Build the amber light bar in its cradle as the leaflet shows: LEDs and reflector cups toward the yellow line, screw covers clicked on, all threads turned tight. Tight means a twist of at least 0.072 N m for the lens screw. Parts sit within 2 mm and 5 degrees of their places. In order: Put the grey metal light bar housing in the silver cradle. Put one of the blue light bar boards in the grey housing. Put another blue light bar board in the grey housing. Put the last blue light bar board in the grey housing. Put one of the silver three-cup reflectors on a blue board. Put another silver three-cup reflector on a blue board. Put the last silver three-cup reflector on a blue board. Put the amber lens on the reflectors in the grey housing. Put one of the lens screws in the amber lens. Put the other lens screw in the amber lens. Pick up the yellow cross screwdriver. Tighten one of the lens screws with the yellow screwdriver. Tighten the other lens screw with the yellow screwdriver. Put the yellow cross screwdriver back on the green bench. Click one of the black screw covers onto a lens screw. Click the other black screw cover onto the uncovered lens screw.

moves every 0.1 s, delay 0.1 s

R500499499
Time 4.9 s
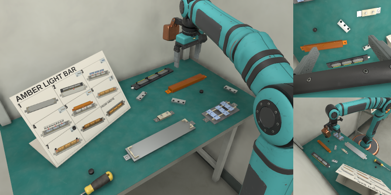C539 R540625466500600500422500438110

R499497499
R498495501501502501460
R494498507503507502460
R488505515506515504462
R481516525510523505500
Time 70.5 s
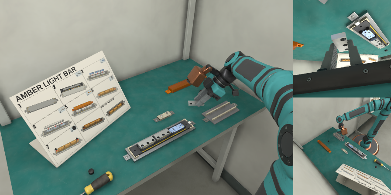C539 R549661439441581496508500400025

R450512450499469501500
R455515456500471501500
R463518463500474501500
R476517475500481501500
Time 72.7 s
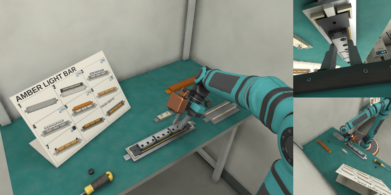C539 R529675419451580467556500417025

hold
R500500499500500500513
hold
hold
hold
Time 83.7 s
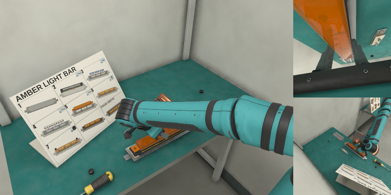C539 R514674409551579534445500583038

R500504500
hold
hold
hold
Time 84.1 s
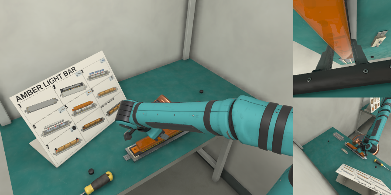C539 R514676409552579534445500583038

R501500499500500501517
hold
hold
hold
hold
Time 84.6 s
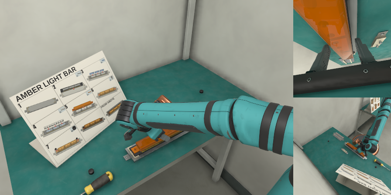C539 R514676409551579534445500583055

hold
R501495500
R501489501
R501479504499500502500
R502471510497500505468
R505470524493500511500
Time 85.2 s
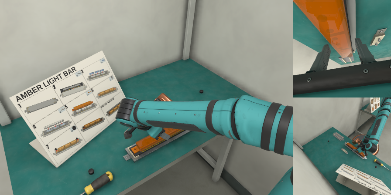C539 R514673409551579534445500583055

R509475538489499517500
R511484550486499522500
R512492554485499524500
R512500555485500524500
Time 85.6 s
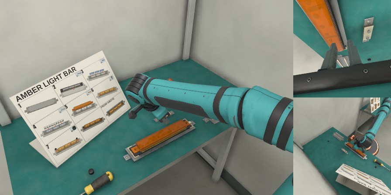C539 R516665420536590524444501583023

R511506554486500523500
R509514546488500520500
R507519536491500516500
R505519521494500511500
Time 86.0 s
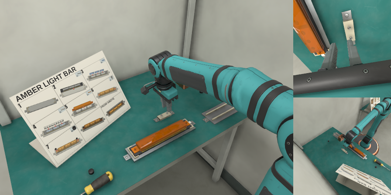C539 R519666437513599508444501583023

R503515510497500506500
R501509502
hold
R500500499
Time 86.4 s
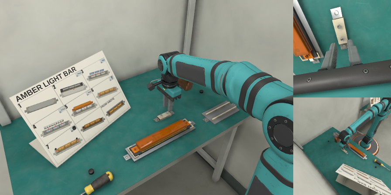C539 R521672445500600500444500583023

hold
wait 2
R500503499
R500507499
R500514499
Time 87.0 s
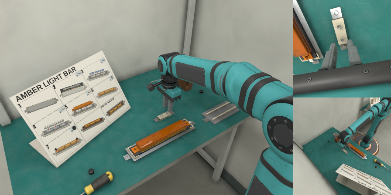C539 R521673445500600500444500583023

R500516499500501500500
R500515499
R500510499
R500505499
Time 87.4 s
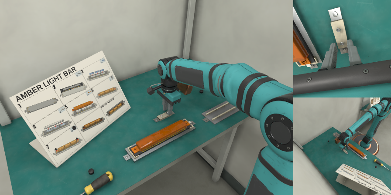C539 R520678445500600500444500583023

hold
hold
R500499499500500501477
hold
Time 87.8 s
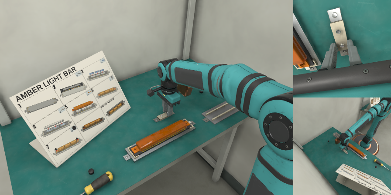C539 R520680445500600500444500583023

hold
hold
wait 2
R500494499
R501488499
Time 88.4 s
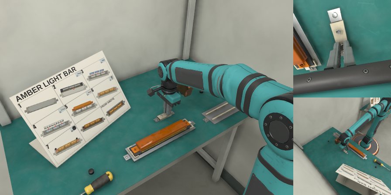C539 R520680445500600500444500583008

R502477497
R506468494
R516466483
R528469473
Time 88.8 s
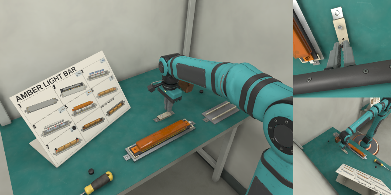C539 R521672444499600500444500583008

R538481463
R541493460
R536507464
R529515471
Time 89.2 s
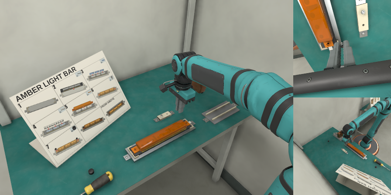C539 R534666432499600500445499583008

R518517482
R509515491
R503508497
R501504498
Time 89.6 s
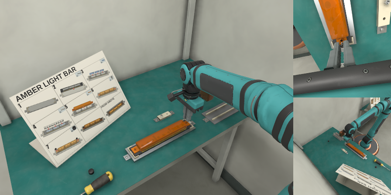C539 R540672427499600500444500583008

hold
hold
hold
R500500500
R500502500
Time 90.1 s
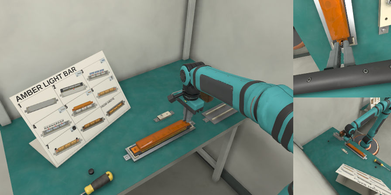C539 R540673426500600500444500583008

R500504500
R500506499
R500506499
R500507499
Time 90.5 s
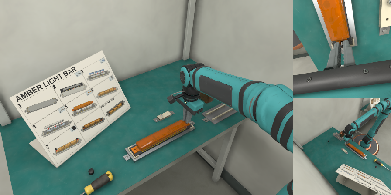C539 R540674426500600500444500583008

R501505499
R501504499
hold
hold
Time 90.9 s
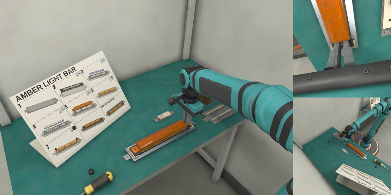C539 R540676426499600500444500583008

hold
hold
R500499500500500500515
hold
R500499499
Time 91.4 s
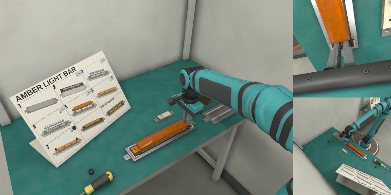C539 R540677426500600500444500583016

hold
hold
hold
hold
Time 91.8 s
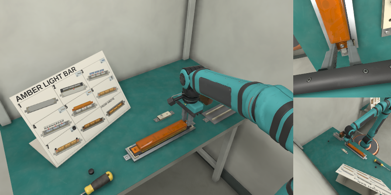C539 R540677426500600500445500583023

R500494499
R499488500
R495478502
R488471506
R474471514
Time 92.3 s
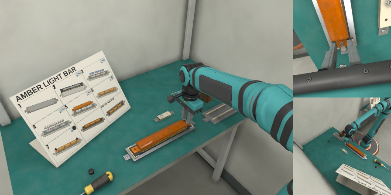C539 R539672427500600500445500583023

R461477521
R450488527
R448498528
R455509524
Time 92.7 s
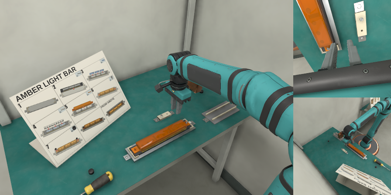C539 R526665434500600500444500583023

R465517518
R479519510
R489516505
R497509501
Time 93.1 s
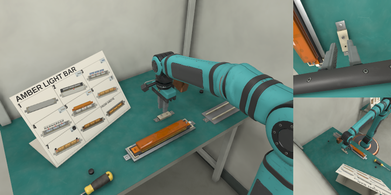C539 R514671440500600499444501583023

R500503500501500500500
hold
R500499499
hold
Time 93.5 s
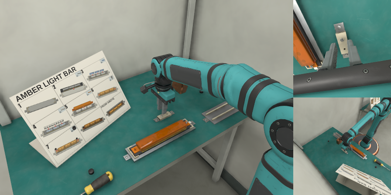C539 R514673440500600500444500583023

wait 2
R500503499
R500507499
R500513499
R501516499
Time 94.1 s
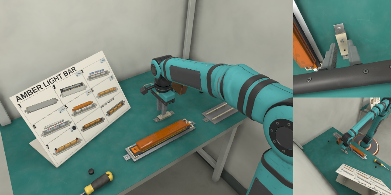C539 R514674440500600500444500583023

R501515499
R501511499
hold
hold
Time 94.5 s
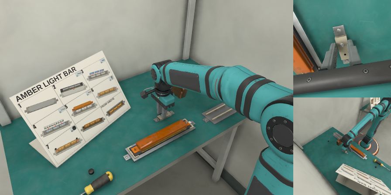C539 R514679440500600500444500583023

hold
R500499499500500500477
hold
hold
hold
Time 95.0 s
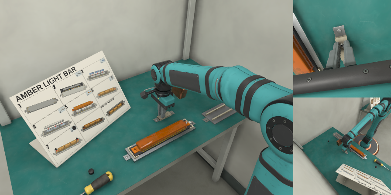C539 R514680440500600500444500583008

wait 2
R500494499
R500487499
R498474496
R495464490
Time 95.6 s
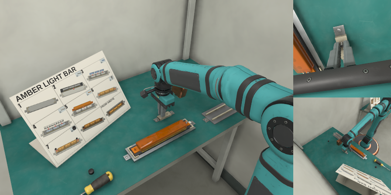C539 R514677440500600500444500583008

R486459475
R478463459
R470473447
R466483441
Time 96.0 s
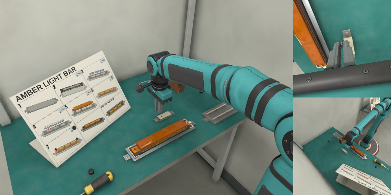C539 R509665431500600501445500583008

R464493438
R464500437
R465507437
R466512439
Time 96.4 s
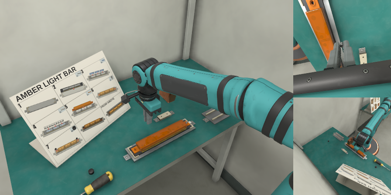C539 R497662410501600501445500583008

R471518447
R476521457
R485521472
R492518484
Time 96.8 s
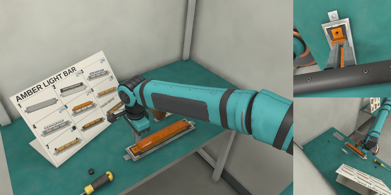C539 R487668393501600501444500583008

hold
R500505498
hold
hold
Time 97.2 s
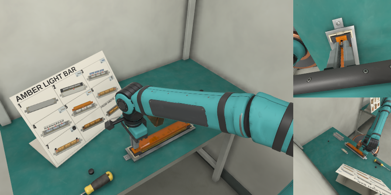C539 R486672390500600500444500583008

hold
R500500499
R500502499
R501505499
R501507499
R501507500
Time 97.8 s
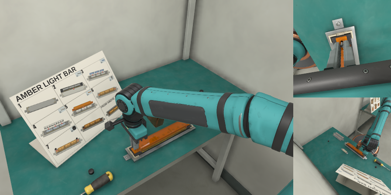C539 R486673390500600500444500583008

R501507500
R501505500
R501504499
hold
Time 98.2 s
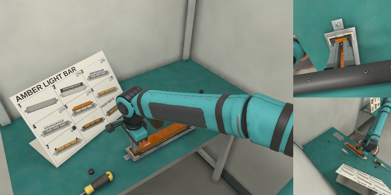C539 R486676390500600500444500583008

hold
hold
R500499500500500500515
hold
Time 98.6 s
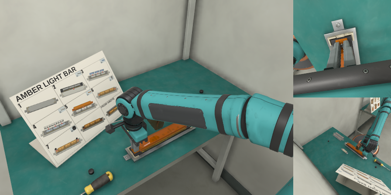C539 R486677390500600500444500583008

hold
R501499499
hold
hold
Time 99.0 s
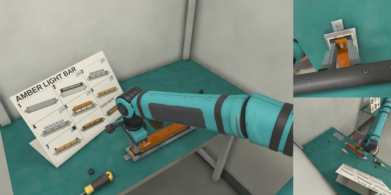C539 R486677390500600500444500583023

hold
R501494500
R500488499500499500500
R499480498501492499500
R498476495502483497529
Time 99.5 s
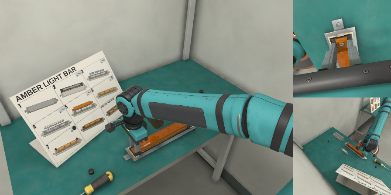C539 R486674390500600500444500583023

R496477493505473495500
R495482491506465494500
R493487490508460494500
R493490490508458495500
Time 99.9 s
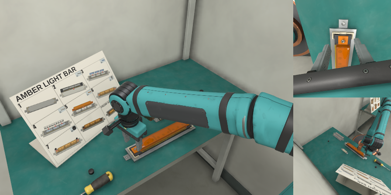C539 R485667388505600506420500560052

R493492490509458496500
R493493489510459497500
R492494489510459499500
R492495488511459500500
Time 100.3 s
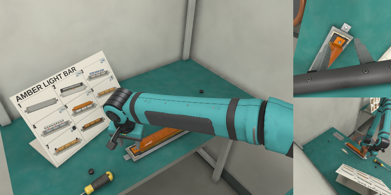C539 R482665385504598520401501514052

R492496489510458502500
R491497488510458503500
R491497488509458504500
R490497488509459505500
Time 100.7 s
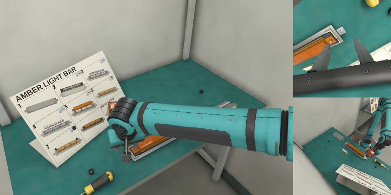C539 R479664381489595530406500465052

R491497488509459507500
R491498488508459508500
R491498487506460509500
R490498487505461509500
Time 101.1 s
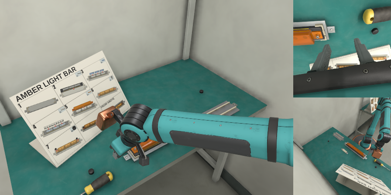C539 R475664376468590528435501424052

R491498488504463509500
R492499489503465509500
R492499489502467509500
R492500489501467508500
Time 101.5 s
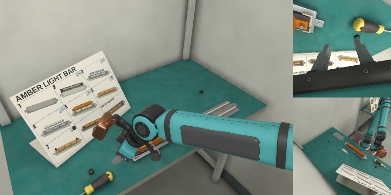C539 R472663372450585514474500404052

R491501488501466509500
R491502487500464509500
R490503486498462510500
R490504485497461509500
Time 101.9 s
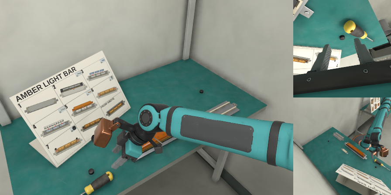C539 R469664368440579492514500401052

R489506486497463509500
R490508487497468507500
R492509490497476505500
R494508492497484503500
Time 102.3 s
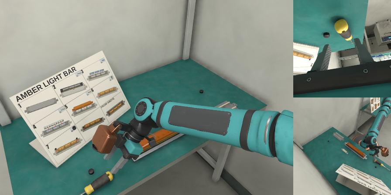C539 R466666364442573464553501415052

R497505495
hold
hold
hold
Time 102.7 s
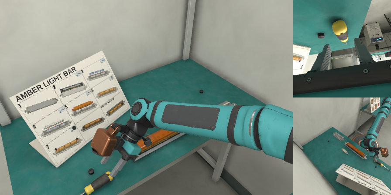C539 R464668362444571457562500421052

hold
R497501497500499500500
R493505494
R488513489
R485520487
R487525489
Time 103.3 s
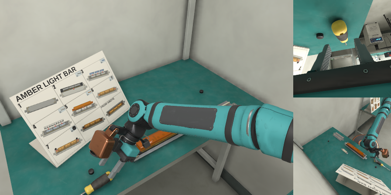C539 R462670361445571456562500422052

R492526493
R497521496
R500514498
R501507499
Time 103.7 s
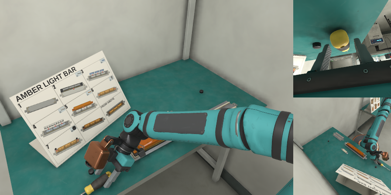C539 R459679358445571456562500422052

hold
hold
R501499500500500500460
R501499500500500500460
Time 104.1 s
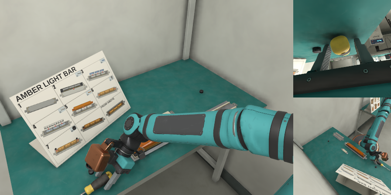C539 R459681357445571456562500422052

R501499500500500500460
R500499499500500500490
R500499499500500500490
R500499499500500500490
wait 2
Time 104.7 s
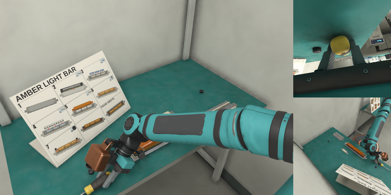C539 R459681357445571456562500422032

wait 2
R501494499
R501487500
R502475501503500497500
R503465503506499493500
R504454507511499486500
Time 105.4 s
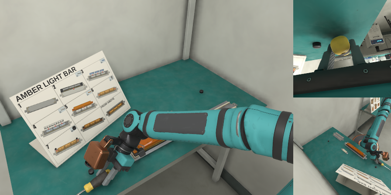C539 R459678358445572457562500422032

R506447511516498478500
R507445514522498472500
R507447516526498468500
R507450517529498465500
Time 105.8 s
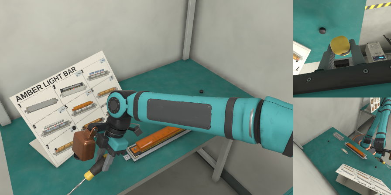C539 R461659362468591473564500423032

R506453518530499463500
R505458517531499462500
R504463516531499462500
R504470515532498462500
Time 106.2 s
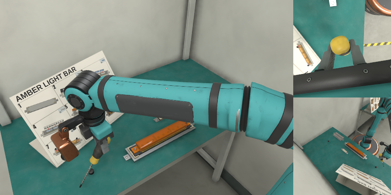C539 R463644368510599509565500424032

R504476514532498461500
R504488512532499462500
R503498509530499465500
R502509505523500473500
